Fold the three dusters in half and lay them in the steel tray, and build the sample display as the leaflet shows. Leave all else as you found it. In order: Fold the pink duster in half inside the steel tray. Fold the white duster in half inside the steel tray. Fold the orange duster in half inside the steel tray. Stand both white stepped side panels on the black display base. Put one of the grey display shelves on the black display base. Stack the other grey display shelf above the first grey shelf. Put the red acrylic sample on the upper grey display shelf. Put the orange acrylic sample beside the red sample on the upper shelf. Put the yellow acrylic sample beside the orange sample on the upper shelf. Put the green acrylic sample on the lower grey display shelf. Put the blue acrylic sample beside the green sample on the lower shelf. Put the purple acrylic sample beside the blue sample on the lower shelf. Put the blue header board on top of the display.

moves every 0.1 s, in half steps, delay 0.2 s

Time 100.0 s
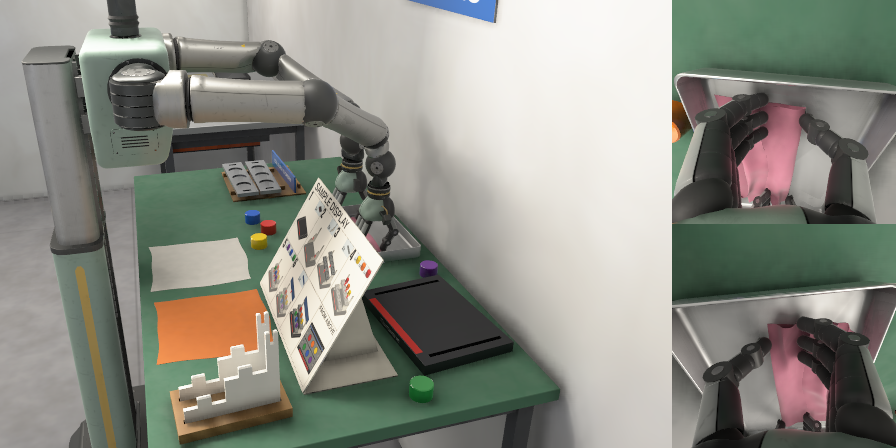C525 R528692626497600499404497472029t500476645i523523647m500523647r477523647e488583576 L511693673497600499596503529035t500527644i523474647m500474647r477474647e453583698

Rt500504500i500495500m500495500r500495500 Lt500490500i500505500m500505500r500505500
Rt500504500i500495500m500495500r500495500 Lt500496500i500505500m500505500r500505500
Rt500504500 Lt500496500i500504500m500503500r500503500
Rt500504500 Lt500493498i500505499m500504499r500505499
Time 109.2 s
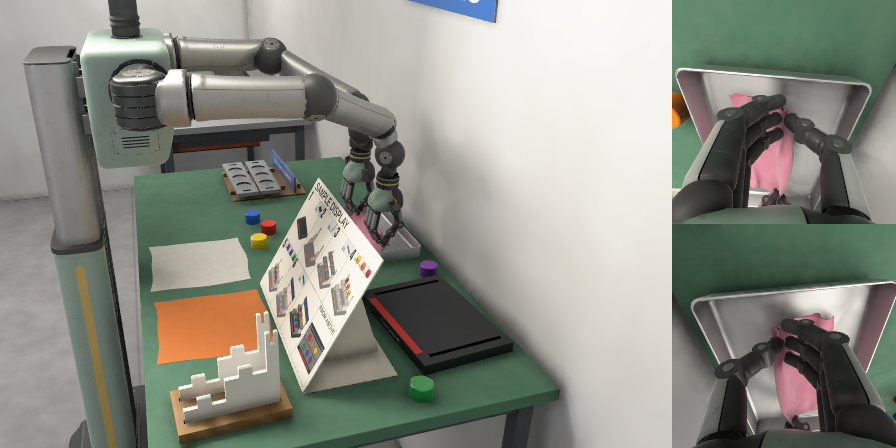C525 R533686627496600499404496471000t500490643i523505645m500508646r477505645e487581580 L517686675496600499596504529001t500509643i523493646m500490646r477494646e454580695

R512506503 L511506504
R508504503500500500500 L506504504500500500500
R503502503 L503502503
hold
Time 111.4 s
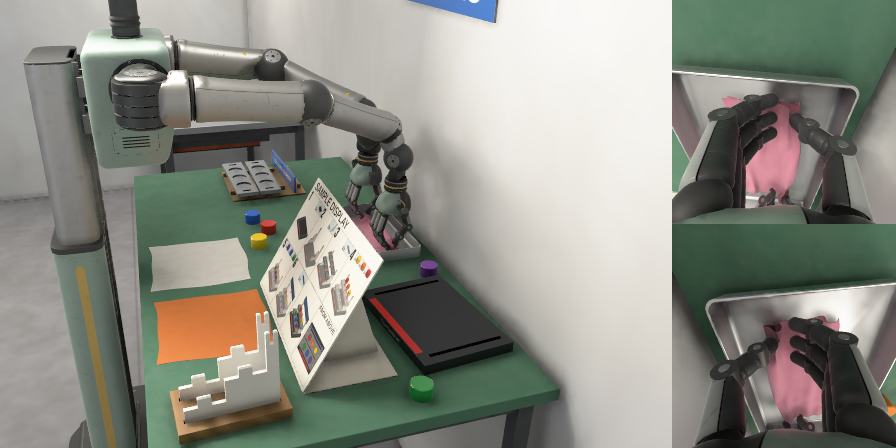C525 R538689629495600499404495471019t500481645i523517647m500518647r477516647e485586588 L521689677495600498596505529019t500518645i523482647m500482647r477482647e455586686

Ri500503500m500502500 L496498500m500498500
hold
R497496499 L496498500
L498496501
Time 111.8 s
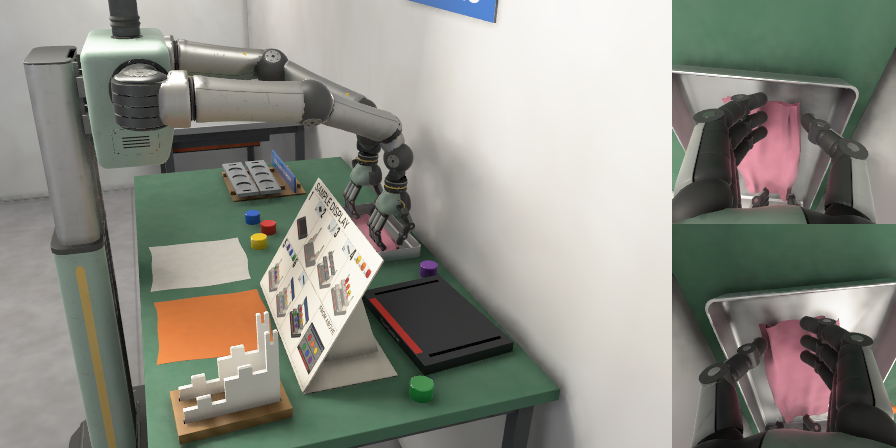C525 R538689629495600499404495471038t500471645i523527647m500527647r477527647e485586588 L522689677495600498596505529038t500529645i523472646m500473646r477473647e455586686

R500498500 L498496501
R500496500 L498496501
R499492498 L498494501
R498488496 L496488502501500497500
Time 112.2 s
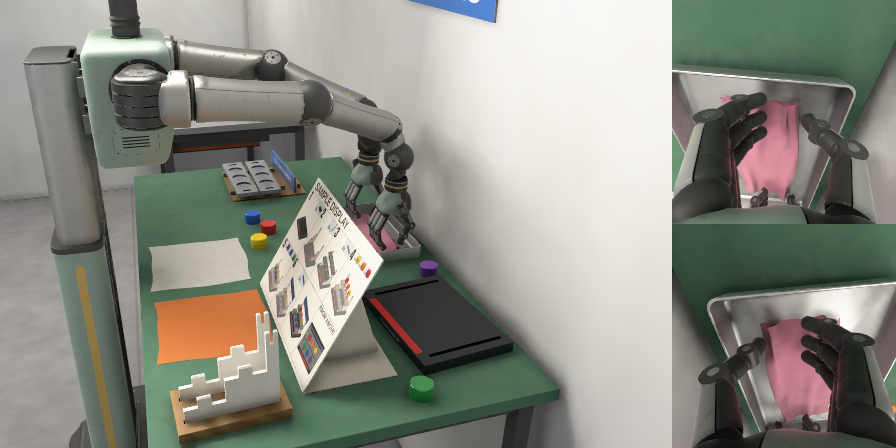C525 R538689629495600499404495471039t500471645i523528647m500528647r477528647e484586590 L522689677495600498596505529039t500529645i523472646m500473646r477473647e455587684

R497484497501500497500 L494482501
R495478498500500496500 L492476502500500496500
R492472497500500496500 L490474498502500495500
R487468495502500495500 L488470499502500495500
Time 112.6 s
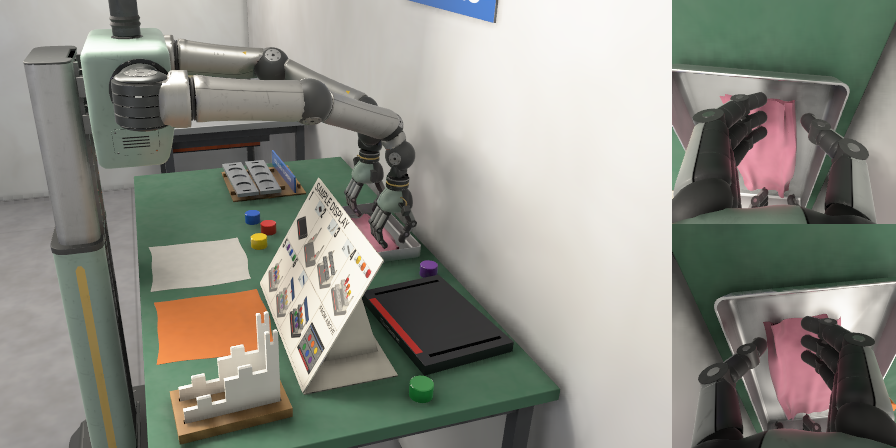C525 R539687629496600499404496471039t500471645i523528647m500528647r477528647e485585589 L523687677496600499596504529039t500529645i523472646m500473646r477473647e455585686

R477466493502500495500 L478468495500500496500
R471462489502500495500 L470462492500498496500
R460458490 L460458490501500497500
R454456486501500497500 L453454489501500497500
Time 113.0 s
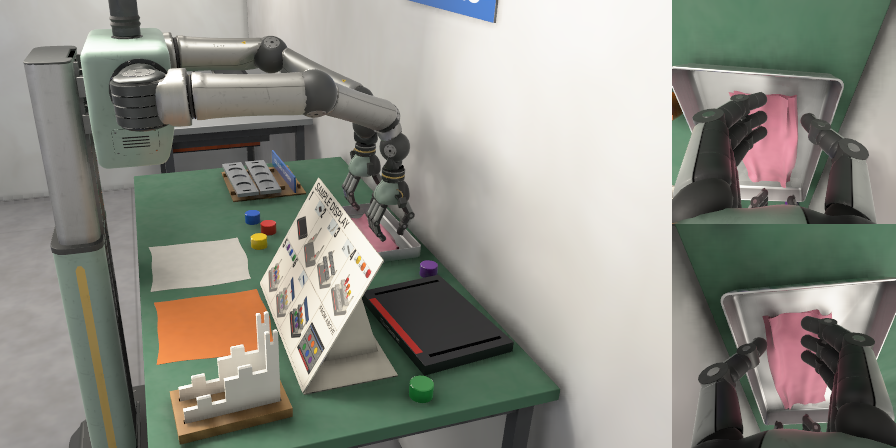C525 R537681628500600500404500471039t500471645i523528647m500528647r477528647e487578580 L521681677500600500596500529039t500529645i523472646m500473646r477473647e454578695

R449454486501500497500e503462453 L449454486500500496500
R447456485501500497500e500464456 L447456485500500496500e482462537
R443462486501500497500e499472463 L444462484
R440468488 L442468483
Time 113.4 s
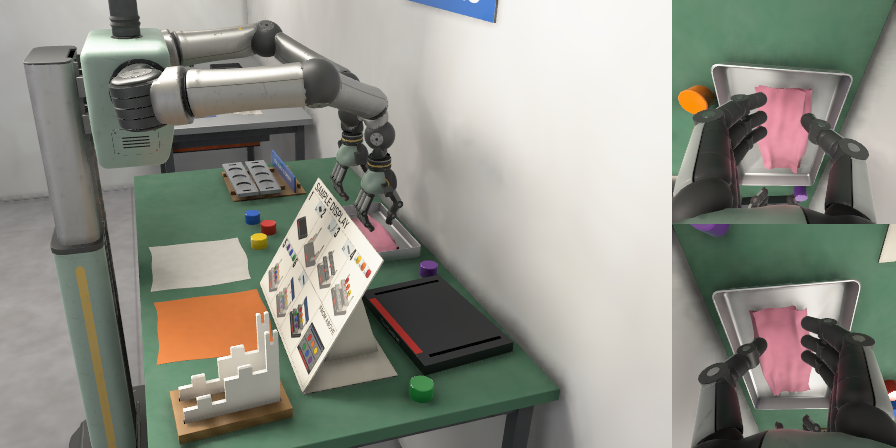C525 R528672626503600501404503471039t500471645i523528647m500528647r477528647e489569568 L512672674503600501596497529039t500529645i523472646m500473646r477473647e449569707

R434476491 L437476483
R429482493499500503500 L432482485
R421486496 L429486484499500503500
R421490496500500504500 L424490484500500504500
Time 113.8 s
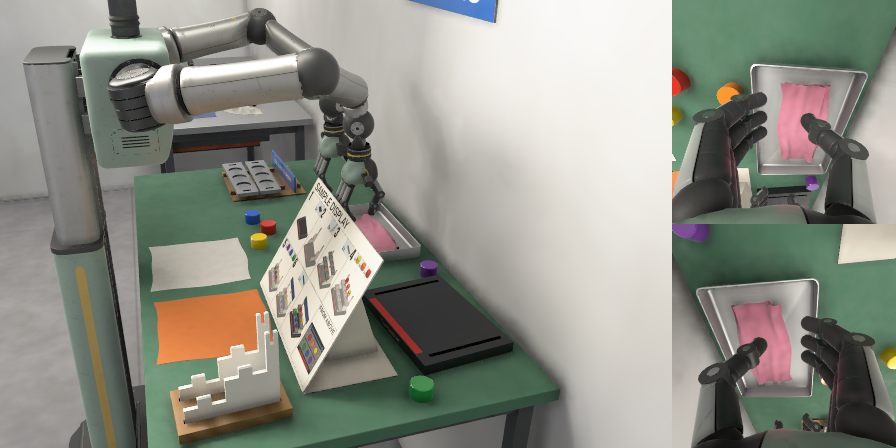C525 R515665623505600502404505471039t500471645i523528647m500528647r477528647e488564558 L499665670504600501596496529039t500529645i523472646m500472646r477473647e445563714

R421492495498500505500 L425490481500500504500
R420492493 L425490479500500504500
R422492494499500503500e498494496 L427492480e491494513
R422494487500500504500e498494492 L426496479497500503500e491494509
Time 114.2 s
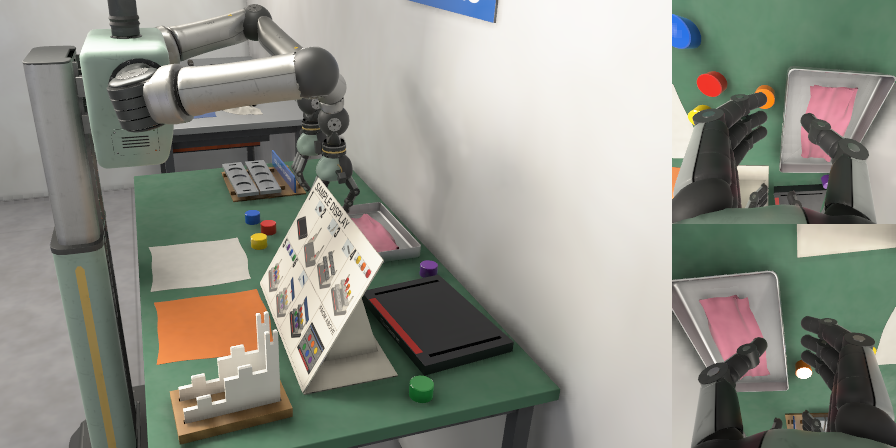C525 R499663622502600501404502471039t500471645i523528647m500528647r477528647e488563554 L484663667503600501596497529039t500529645i523472646m500472646r477473647e441561720

R428498478e498498486 L429500475
R429502471 L429504471499500503500
R432506463 L431506465
R437510458 L435508464
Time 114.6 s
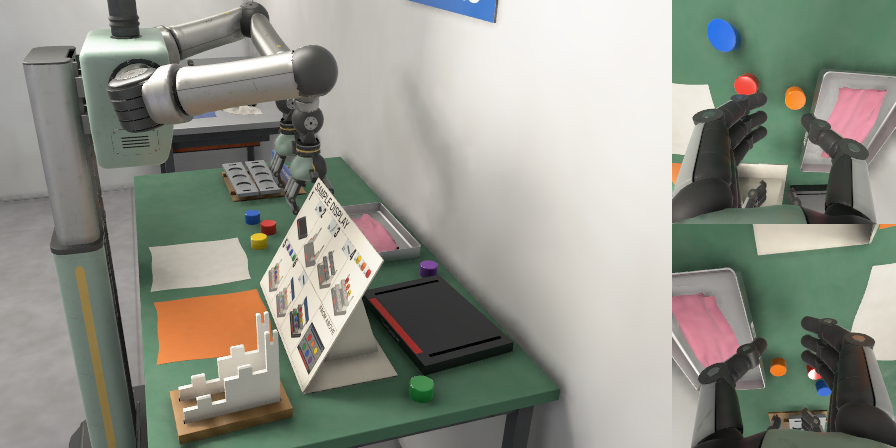C525 R484662620501600500404501471039t500471645i523528647m500528647r477528647e487561552 L470662663501600500596499529039t500529645i523472646m500472646r477473647e439560723

R442510460 L440510466
R450508468 L450508472
R466506478 L465506481
R478502486 L477504488
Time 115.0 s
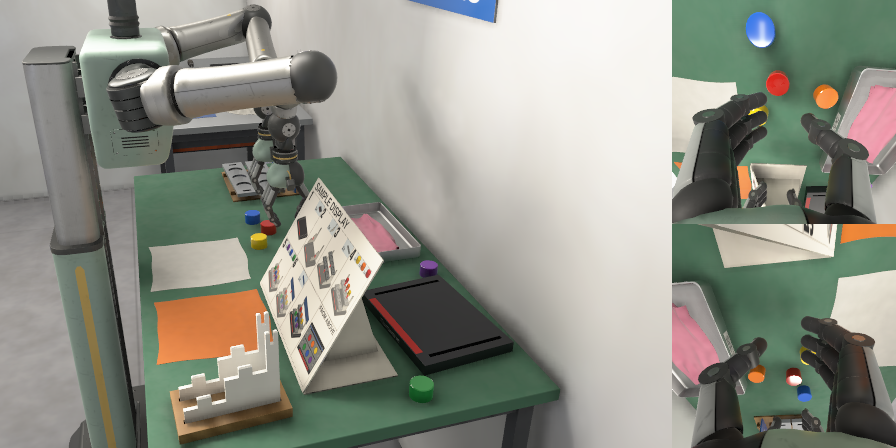C525 R469664611501600501404501471039t500471645i523528647m500528647r477528647e487563546 L455664655501600500596500529039t500529645i523472646m500472646r477473647e441562720

R489500494
hold
L498498501
hold
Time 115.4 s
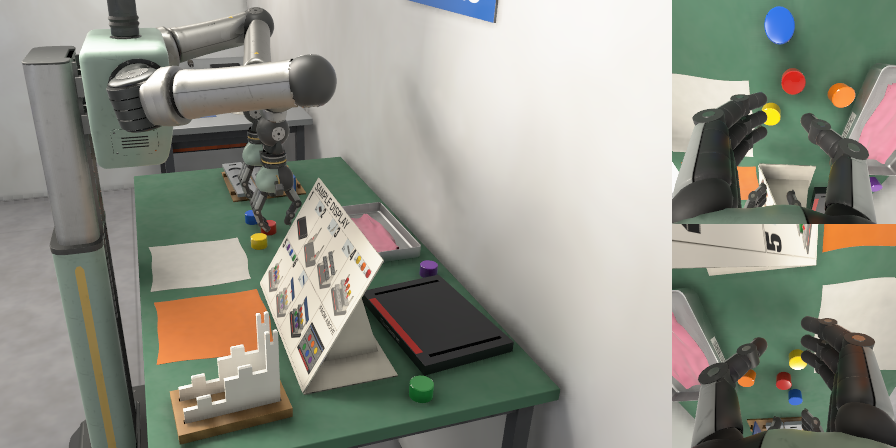C525 R464665607500600501404501471039t500471645i523528647m500528647r477528647e487564545 L449665652500600500596500529039t500529645i523472646m500472646r477473647e443563718

hold
hold
R500500500 L499500498
R501500502
L500500500
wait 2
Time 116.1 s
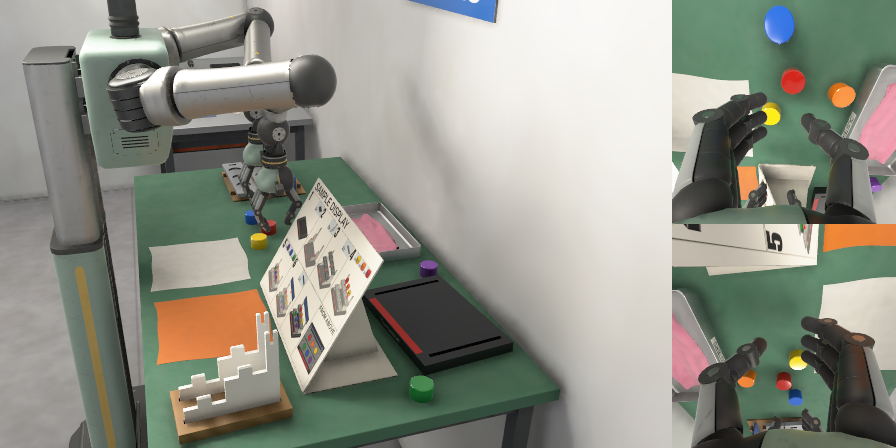C525 R464665608500600500404500471039t500471645i523528647m500528647r477528647e487564545 L450665652500600500596500529039t500529645i523472646m500472646r477473647e443564718

hold
L497498499 B496499500
B485497500
B471495500
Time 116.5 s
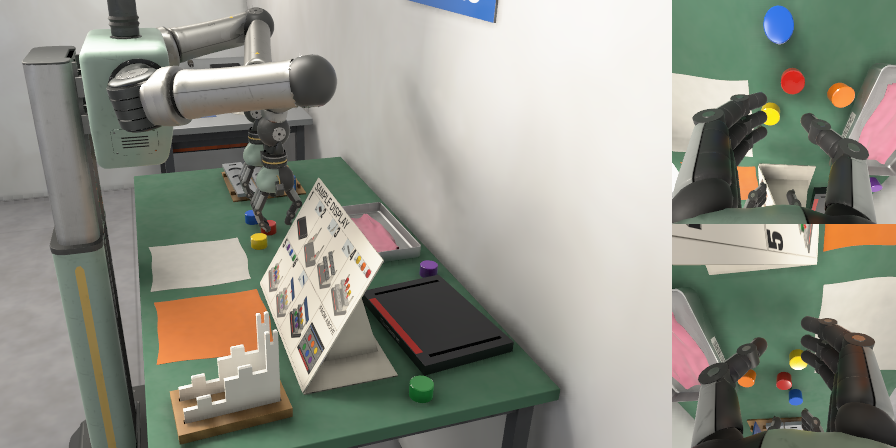C525 R464665608500600500404500471039t500471645i523528647m500528647r477528647e487564545 L450665652500600500596500529039t500529645i523472646m500472646r477473647e443564718

R489494496500500500500 B457493500
B447491500
B443490500
B442490500
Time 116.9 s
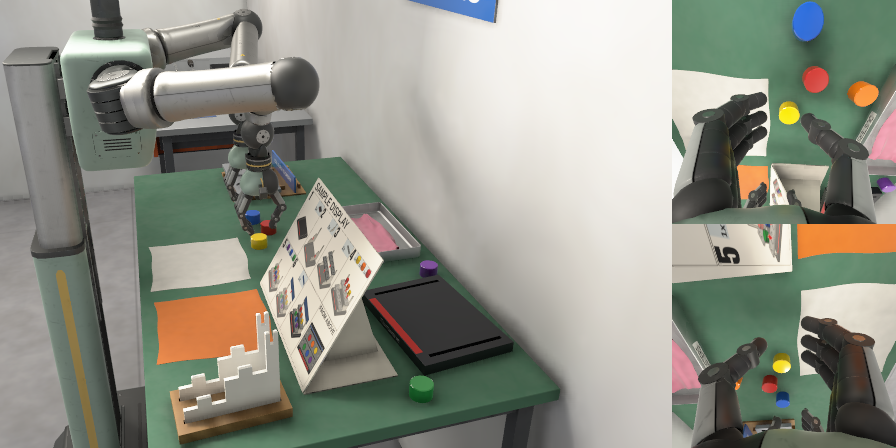C525 R455665603499600500404499471039t500471645i523528647m500528647r477528647e477564540 L440665647500600500596501529039t500529645i523472646m500472646r477473647e432563713

B446491500
B455493500
B464494500
B479496500
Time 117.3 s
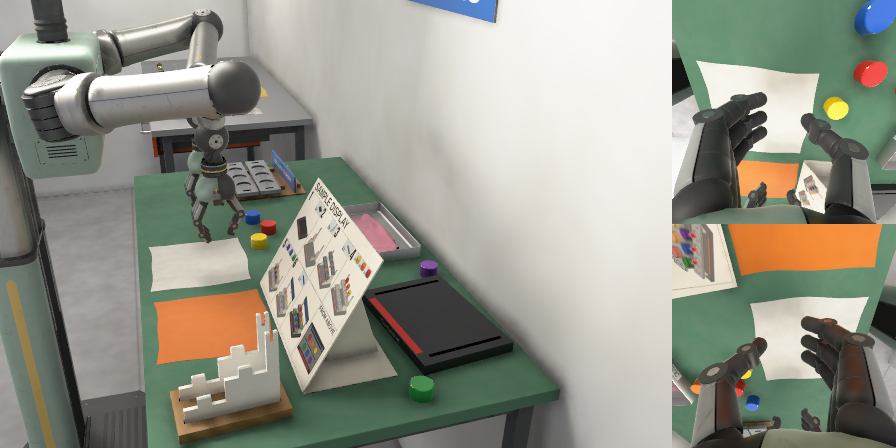C525 R429665590500600500404500471039t500471645i523528647m500528647r477528647e455564529 L414665634500600500596500529039t500529645i523472646m500472646r477473647e410564702

hold
hold
hold
hold
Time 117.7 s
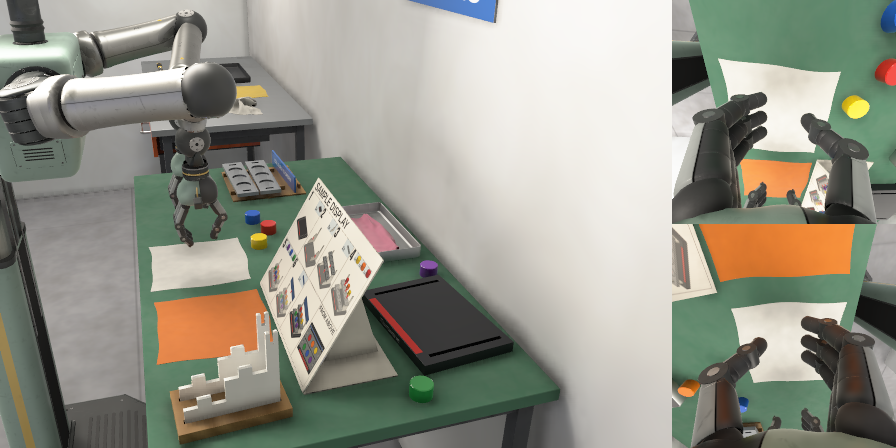C525 R422665587500600500404500471039t500471645i523528647m500528647r477528647e445565524 L407665631500600500596500529039t500529645i523472646m500472646r477473647e400564697

hold
hold
hold
hold
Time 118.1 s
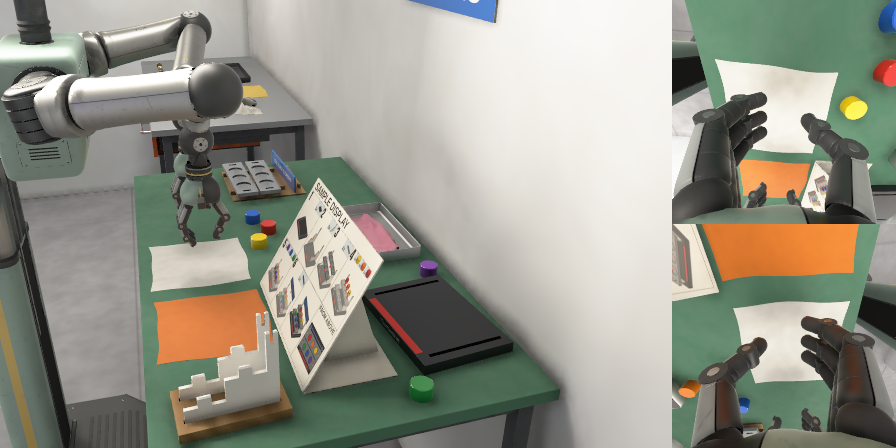C525 R423665587500600500404500471039t500471645i523528647m500528647r477528647e445564524 L408665631500600500596500529039t500529645i523472646m500472646r477473647e401564697

hold
hold
R496510500t500497500i500502500m500503500r500502500 L495510502t500502500i500498500m500498500r500498500
R492522497t500494500i500506500m500506500r500506500 L489522505t500506500i500495500m500494500r500494500
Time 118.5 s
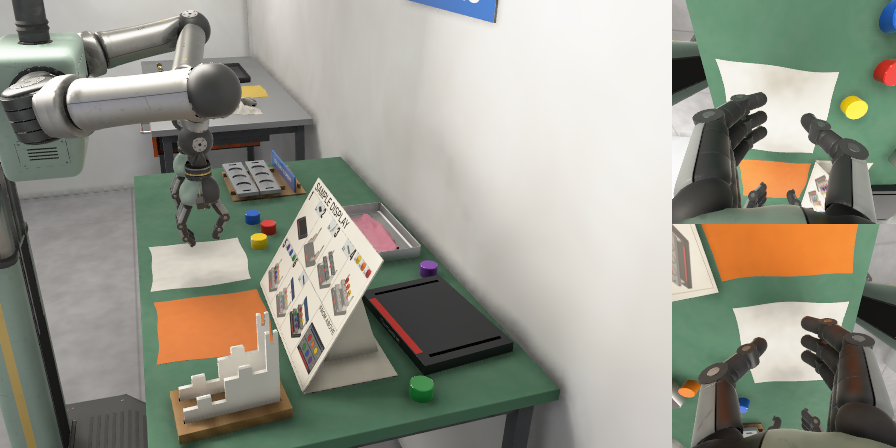C525 R423665587500600500404500471039t500471645i523528647m500528647r477528647e445564524 L408665631500600500596500529039t500529645i523472646m500472646r477473647e401564697

R490536498t500491500i500509500m500509500r500509500 L486536508t500509500i500491500m500491500r500491500
R488546499t500491500i500509500m500508500r500509500 L486546513t500509500i500491500m500491500r500491500
R488550499498500501500i500506500m500506500 L484550514499500503500
R488550499 L484550514
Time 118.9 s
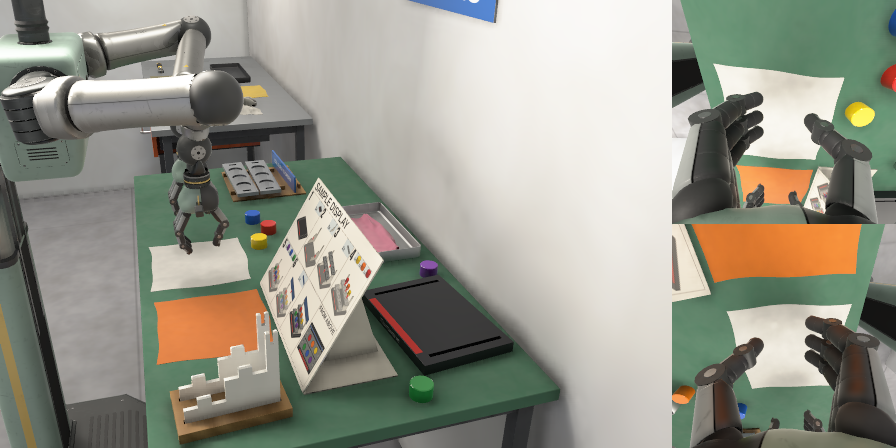C525 R421671587500600500404500471051t500465645i523534647m500534647r477534647e446568525 L406671632500600500596500529050t500535645i523466646m500466646r477466647e401567698

R490548498501500502500 L483548512
R490544498 L486544508500500500500
R493536499 L492536506
R495530498 L497530503
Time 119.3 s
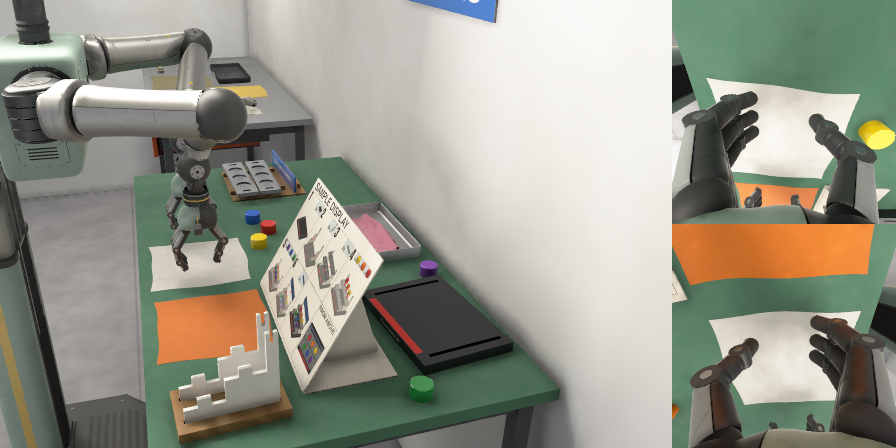C525 R420681586498600499404498471059t500461645i523538647m500538647r477538647e447576527 L404681635499600499596502529059t500539645i523462646m500462646r477462647e401575700

R497526499e500516504 L498528501
R498524501e501510506 L497526499
R498520501 L497520499
R497514499 L498514501
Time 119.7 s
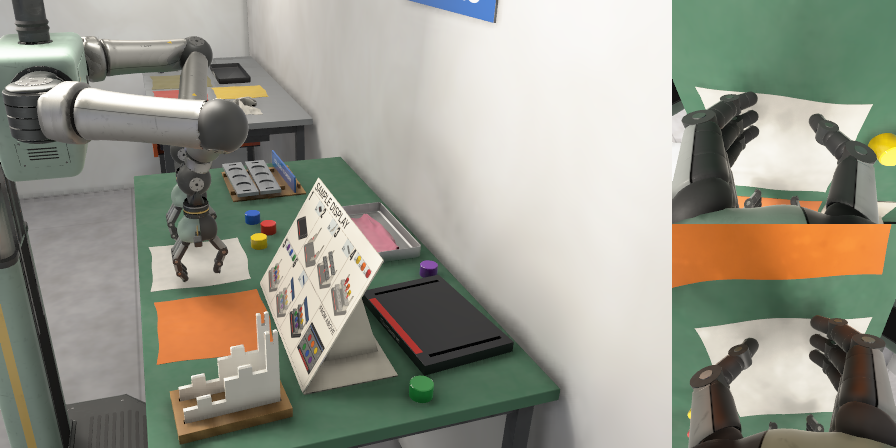C525 R419688586498600500404498471060t500460645i523538647m500538647r477538647e447581528 L403688636498600499596502529059t500539645i523462646m500462646r477462647e400581700

R497510499 L498512501
R498508501 L497510499
R498508501 L497508499
R497506499 L499506498
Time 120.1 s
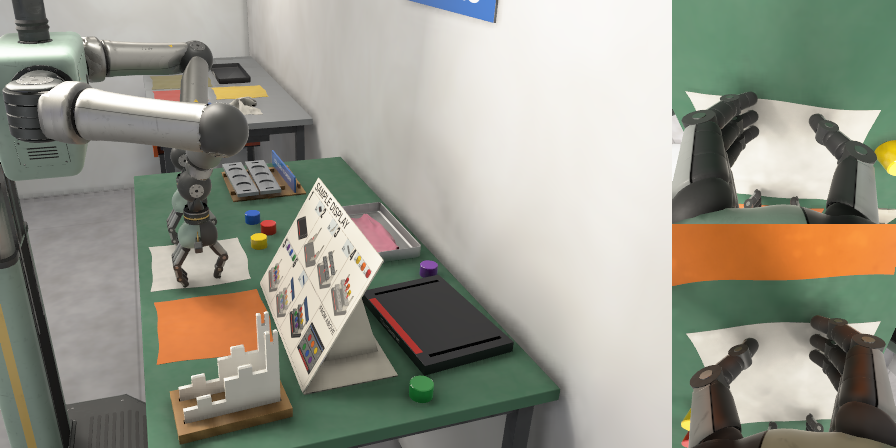C525 R419692586498600500404498471060t500460645i523538647m500538647r477538647e447584529 L403692636498600500596502529059t500539645i523462646m500462646r477462647e401584700

R499506498 L499504498
L498504501
Lt500501500
hold
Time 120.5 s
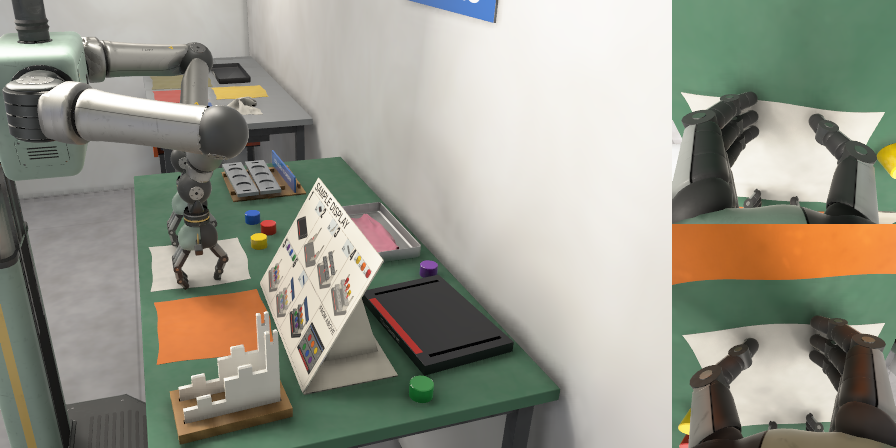C525 R419693586499600500404499471059t500461645i523538647m500538647r477538647e447585529 L403694636499600500596501529059t500539645i523462646m500462646r477462647e401585699

Lt500501500
Rt500499501 Lt500502500
Rt500501501i500498500m500498500r500498500 Lt500499500i500502500m500502500r500502500
Rt500505500i500495500m500495500r500495500 Lt500495500i500505500m500505500r500505500
Rt500508500i500491500m500491500r500491500 Lt500491500i500509500m500509500r500509500
R497504499t500511500i500489500m500489500r500489500 Lt500488500i500511500m500511500r500512500
Rt500509498i500496499m500496499r500496499 L497502499t500491499i500503500m500504500r500504500
Rt500520496i500493498m500492498r500493498 Lt500481495i500507498m500508498r500509498
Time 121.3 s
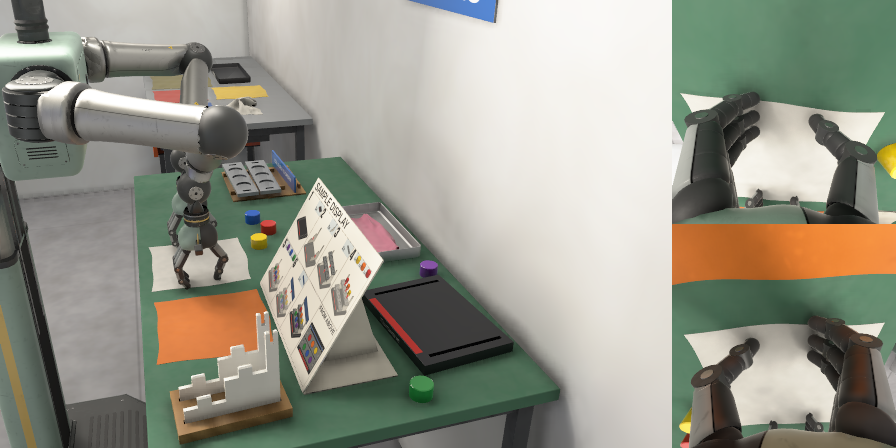C525 R419693586499600500404499471054t500462645i523534647m500534647r477534647e447585529 L403694636499600499596501529055t500538645i523466646m500465647r477464647e400585699

Rt500528492i500489497m500488497r500489497 Lt500473492i500511497m500512497r500513497
Li500512497r500513497
Rt500517494i500490498m500489498r500490498 Lt500484495i500510498m500510498r500512498
Rt500506500i500494500m500493500r500494500 Lt500513505i500495502m500495502r500495502
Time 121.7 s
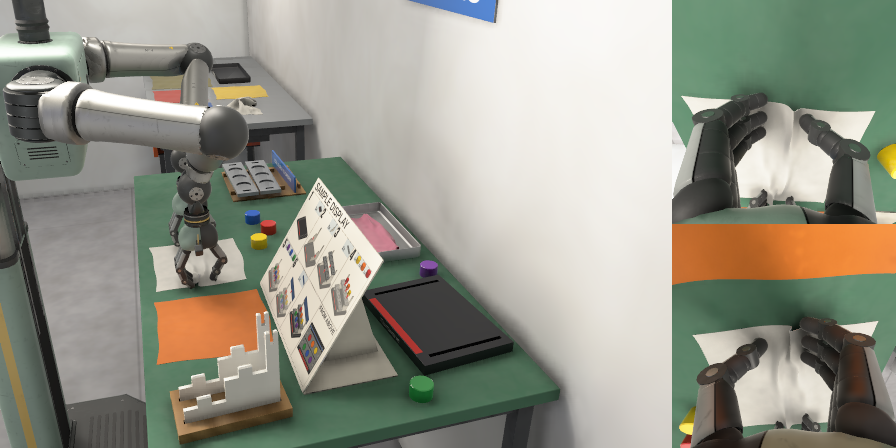C525 R419694587499600500404499471038t500472643i523527645m500528646r477527645e447585529 L403694636499600499596501529036t500527643i523473646m500473646r477471646e401585699

Rt500483507i500508503m500507503r500507503 Li500492503
Rm500509503 Lr500492502
Rm500511502r500509502 Lm500495501r500494501
R498498501t500489503i500505501m500509502r500507502 L498498501t500507502m500496501r500496501
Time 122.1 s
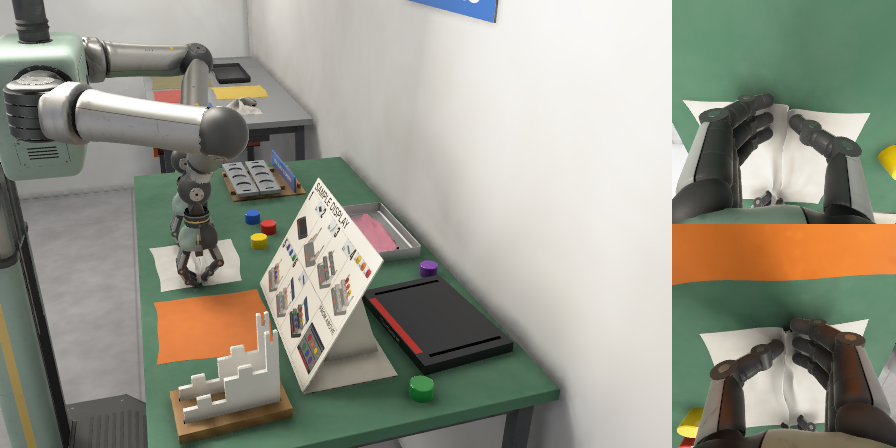C525 R419694586498600500404498471008t500491638i523516644m500517644r477516644e447585529 L403694636498600499596502529017t500515641i523480645m500480645r477480645e401585699

Rt500490502i500502500m500507501r500505501 Lt500506502m500498501r500498501
Rt500491502m500502500r500502500 L500500500t500506501r500500501
Rt500491502m500499500 Lt500505501r500501500
Rt500492502m500498500r500499500 Lt500505501
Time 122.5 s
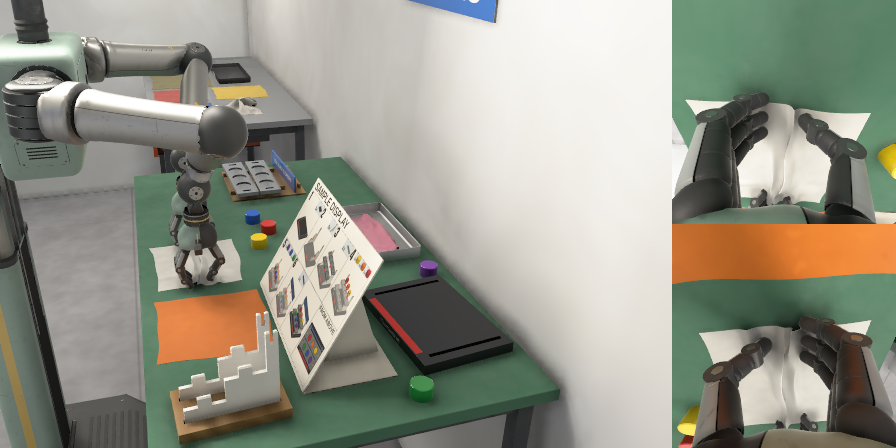C525 R419693586498600500404498471033t500477644i523526647m500528647r477526647e447585529 L403694636498600499596502529034t500526644i523475646m500474647r477473647e400585699

Rt500491502m500498500r500499500
R502502499
R502506499 L500504500
Rt500492501
L500506500
hold
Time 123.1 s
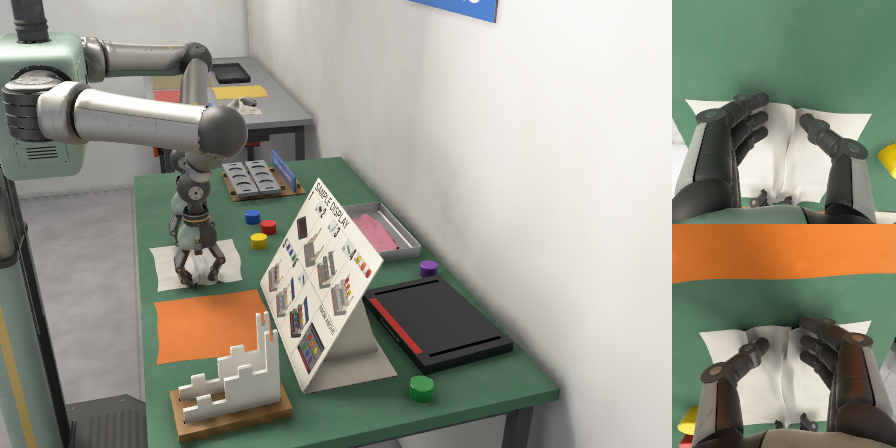C525 R419693586499600500404499471035t500474645i523526647m500527647r477526647e447585529 L402694636499600499596501529036t500528645i523475646m500474647r477474647e401585699

R502506499t500491502
Rm500499500
Rt500498501i500498500m500497500r500497500 Lt500500501i500502500m500503500r500503500
Rt500504501i500494500m500494500r500494500 Lt500495500i500505500m500506500r500507500
Rt500508501i500491500m500491500r500491500 Lt500491500i500509500m500510500r500510500
Rt500511501i500489500m500494500r500489500 Lt500488500i500511500m500512500r500512500
Rt500510500i500495500m500499499r500494500 Lt500492498i500502499m500506498r500503498
Rt500499500i500495500r500495500 Lt500483494i500507497m500513496r500507497
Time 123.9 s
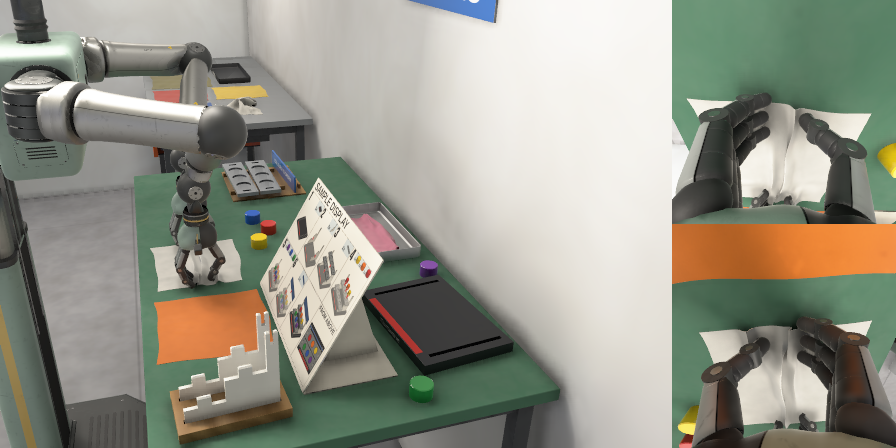C525 R419693587499600500404499471033t500475645i523522647m500526647r477521647e447585529 L403694636499600499596501529034t500526645i523479646m500474647r477478647e401585699

Rt500508497i500497499m500494499r500496499 Lt500477489i500511496m500519494r500511495
Rt500516493i500493497m500488497r500492497
Rt500525489i500489496m500484496r500489495 L500502500t500487494
Lt500494499i500505499m500507499r500505500
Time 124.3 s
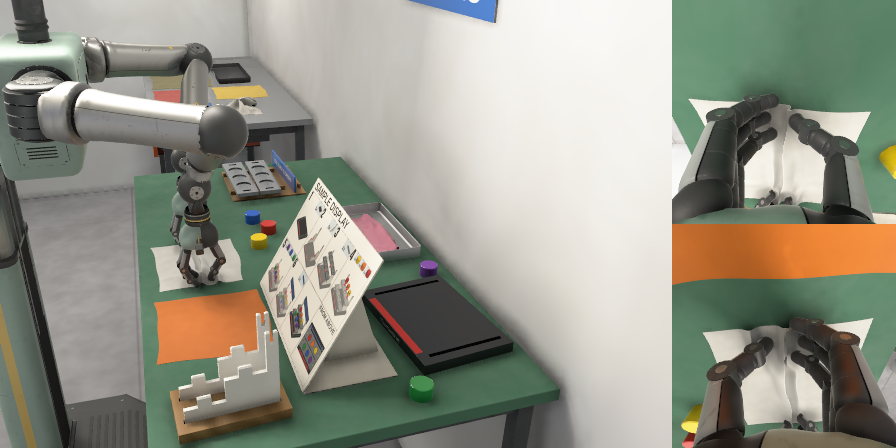C525 R420693587500600500404500471027t500479645i523515647m500524646r477514647e447585529 L402694635498600499596502529019t500515643i523486645m500478646r477486645e401585699

Rt500513495i500493498m500492498r500494498 Lt500497500i500502500m500506499r500503500
Rt500506498 Lt500499501m500506499r500501501
Rt500504500i500500501m500494500r500499501 Lt500501502i500499502m500505500r500499502
Rt500501501i500502502m500496500r500501502 Lt500504503i500497502m500503500r500497502
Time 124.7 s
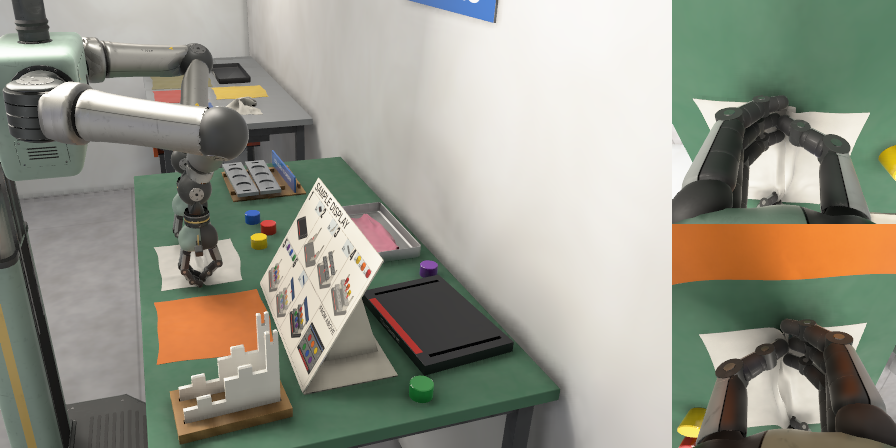C525 R419694586498600500404498471000t500496639i523505643m500512644r477504643e447585529 L403694636498600499596502529000t500502638i523496642m500489644r477496643e401585699

Rt500499502i500503502m500497500r500502502 Lt500505503i500497502m500502500r500497502
Rt500498502m500497500 Lt500505503m500502500
Lt500503502
hold
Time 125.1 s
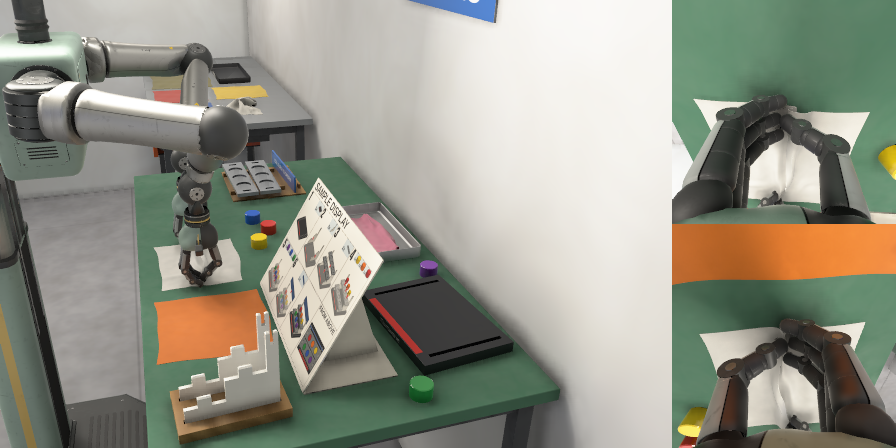C525 R419694586498600500404498471000t500495641i523505644m500512645r477505644e447585529 L403694636498600499596502529000t500505641i523494644m500490645r477494644e401585699

hold
Ri500500501
hold
L500498500t500507502i500493501m500495501r500493501
L503492501t500520503i500482502m500488502r500482502
L504484500499500503500t500526503i500476502m500482502r500480502
L504480500t500524502i500479501m500483501r500483501
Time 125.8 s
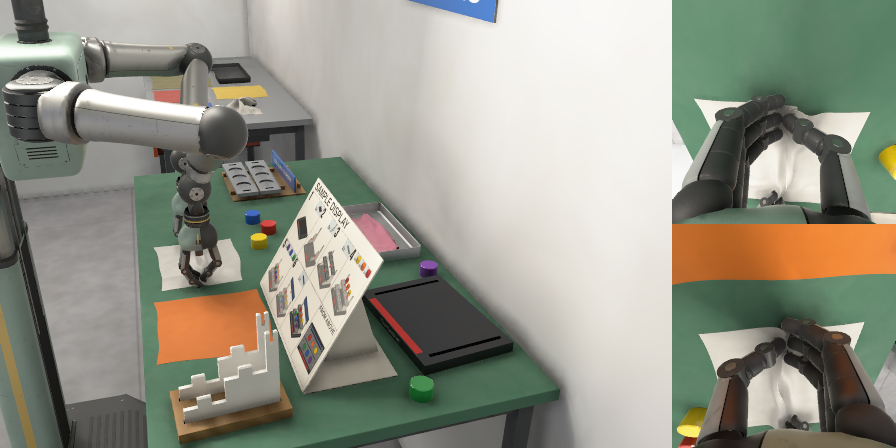C525 R419694586498600500404498471000t500493642i523507645m500511645r477505645e447585529 L403694636498600499596502529000t500508642i523492645m500490645r477492645e401585699

L504482500m500484500r500486500
L503484501m500490499
L505486502
L508488503
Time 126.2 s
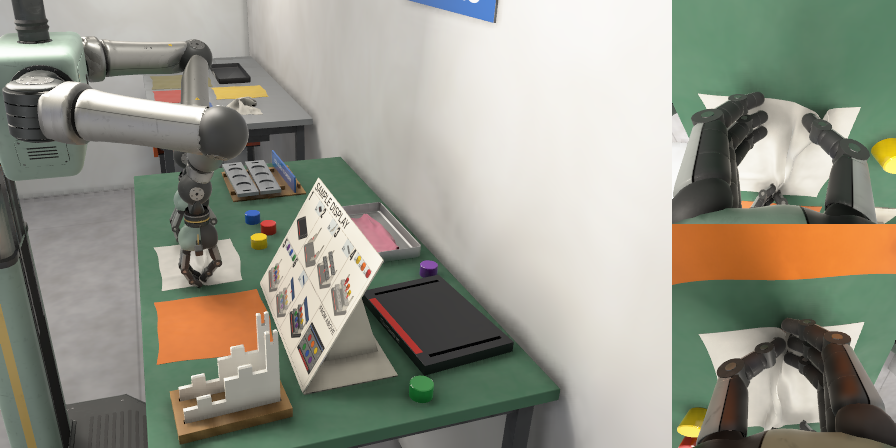C525 R419694586498600500404498471000t500493642i523507646m500511645r477505645e447585529 L404691636497600499596503529039t500530645i523469647m500473647r477473647e400583700

L508490503m500499500
L505492502
L503494501
L503496501
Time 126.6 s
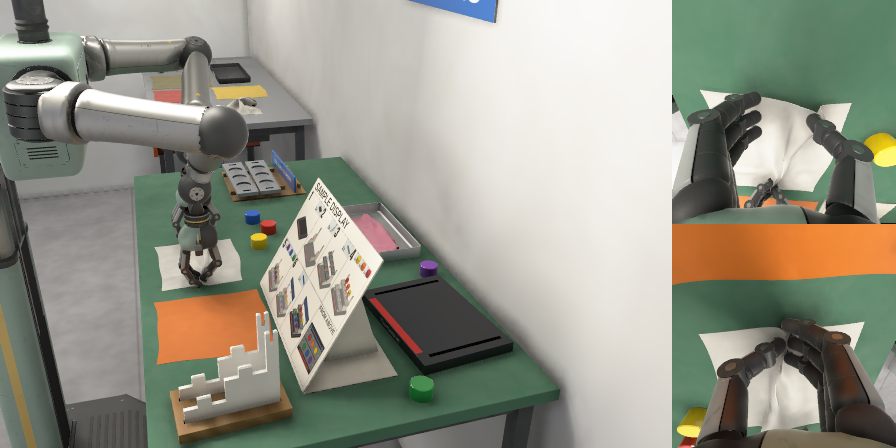C525 R419694586498600500404498471000t500493642i523507645m500511645r477506645e447585529 L406688636497600499596503529052t500536645i523466647m500466646r477466647e400581701

hold
hold
hold
hold
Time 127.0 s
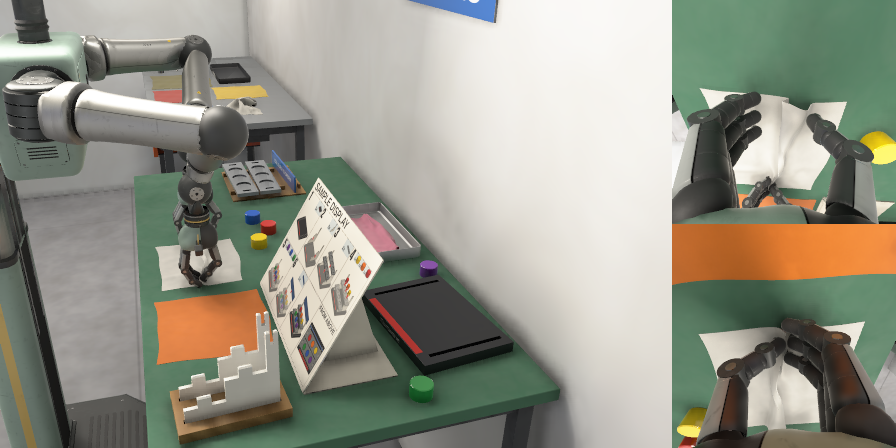C525 R419694586498600500404498471000t500493642i523507645m500511645r477506645e447585529 L406687637497600499596503529052t500536645i523466647m500466646r477466647e400580701

L497502497501500497500t500502499i500498499m500498500r500498499
L498506496501500493500t500503499i500497499m500497500r500497499
L498510495504500489500i500497500r500497500
L499512494505500487500t500502500
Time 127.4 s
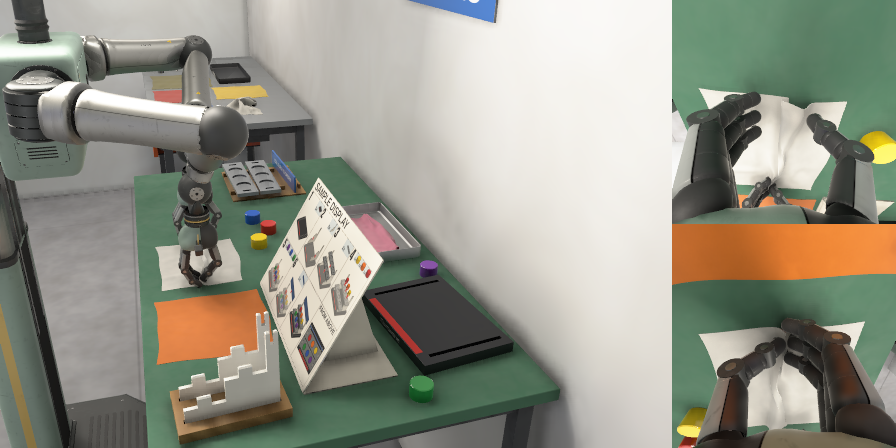C525 R419694586498600500404498471000t500493642i523507645m500511645r477506645e447585529 L406687636498600499596502529053t500536645i523465647m500465646r477465647e400580701

L498512492504500485500
L499510494503500488500
L498510496
L497510499
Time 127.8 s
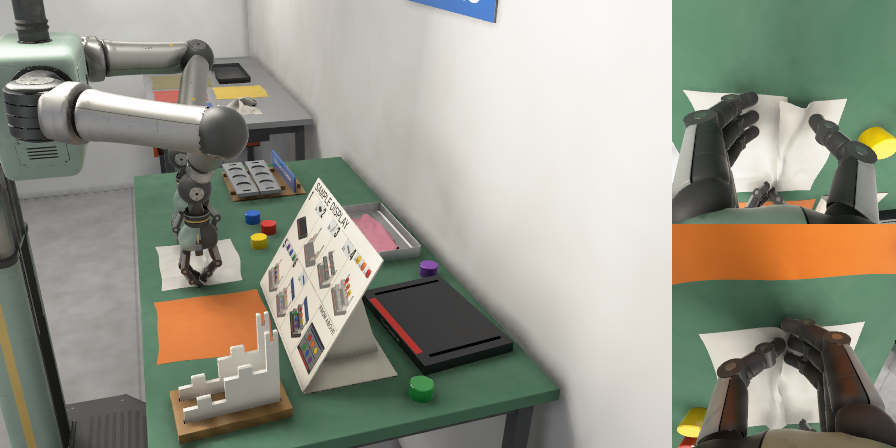C525 R419694586498600500404498471000t500493642i523507645m500511645r477506645e447585529 L407690635508600502595492529058t500539645i523462647m500463646r477462647e402583698

L498508501
L498506501
L498506501
hold
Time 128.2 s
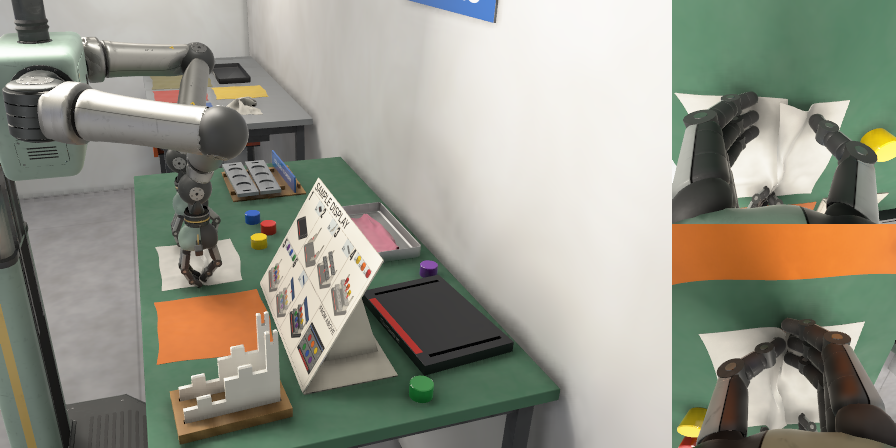C525 R419694586498600500404498471000t500493642i523506645m500511645r477506645e447585529 L407692635509600503595490529058t500539645i523462647m500463646r477462647e402584697

L500504500
Rr500500501 Li500499500m500499500
hold
Lr500499500
hold
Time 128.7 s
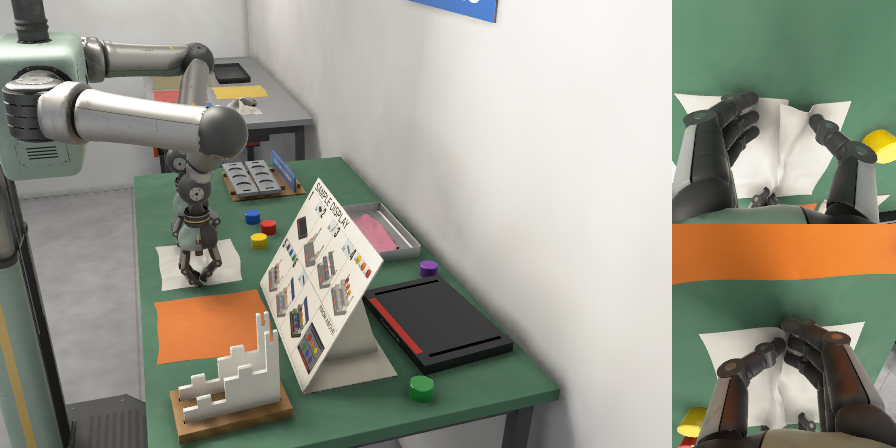C525 R419694586498600500404498471000t500493642i523506645m500511645r477506645e447585529 L407693635509600503595491529058t500539645i523463646m500463646r477463647e402585697

L497502499
Rm500498500 L495502498m500498501
L492502497501500497500
L488502497
L484504494i500498501
Rr500499500 L482504495m500495501
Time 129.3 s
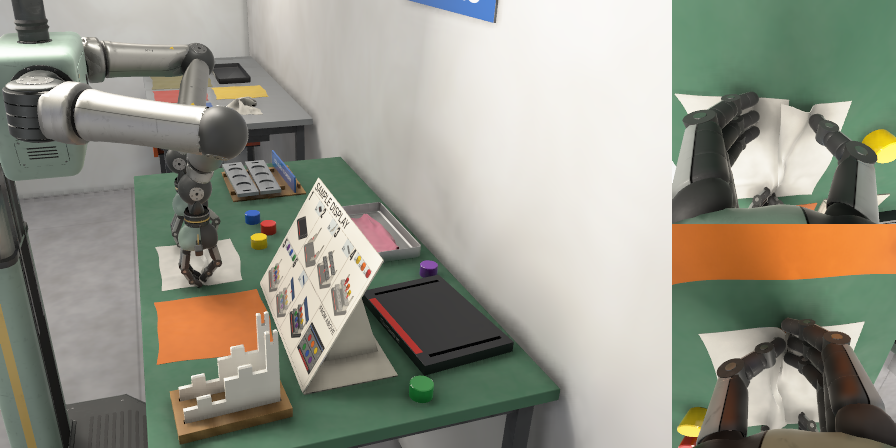C525 R419694586498600500404498471000t500493642i523506646m500511646r477505645e447585529 L406693635509600503595490529057t500539645i523463646m500464646r477463646e402585696

L482504495i500496501r500497501
L480504496i500495501m500493501
L480504496i500494501m500492501r500496501
L483504497499500503500i500493501m500492500
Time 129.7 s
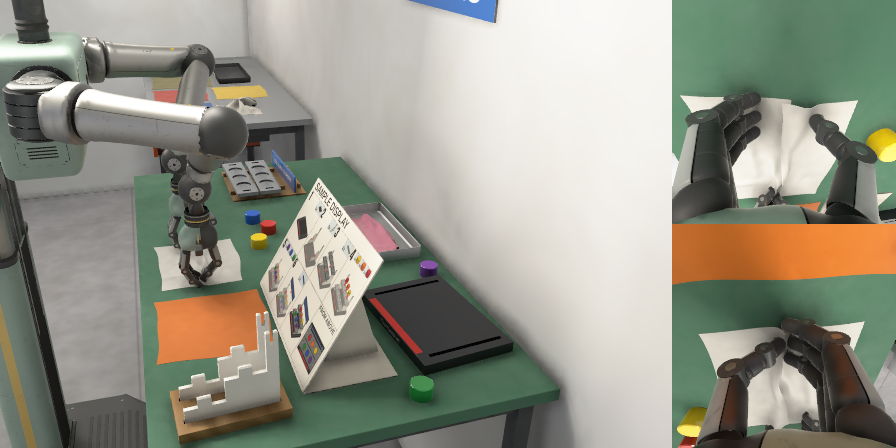C525 R419694586498600500404498471000t500493642i523506646m500511646r477505645e447585529 L404693634510599503595490529055t500539645i523466646m500466646r477464646e403586695

L488506497499500507500m500491500r500495500
L493508499497500512500i500493500r500495500e496500506
L496510500495500513500
L496508500496500511500i500492500
